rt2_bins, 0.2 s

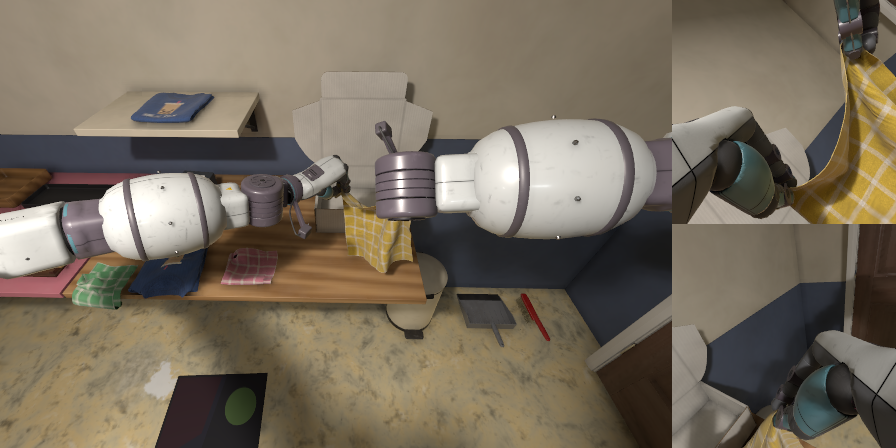R 678 -165 1105, 63 16 -76, 24 -97 -1, 0, tips 21 48 154, 30 63 155, 6 60 155. L 804 -18 1035, 58 -36 -74, -46 60 -65, 0, tips 18 -48 153, 30 -60 154, 5 -59 154. Base. Head 0 43. Camera 166 0 1502, 73 0 -68, 0 -100 0

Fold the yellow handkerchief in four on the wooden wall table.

0 121 127 125 129 122 131 255 128 128 128 128 128 128 128 128 128 132 123 134 148 123 116 255 128 128 128 128 128 128 128 128 128 128 128 128 128 128
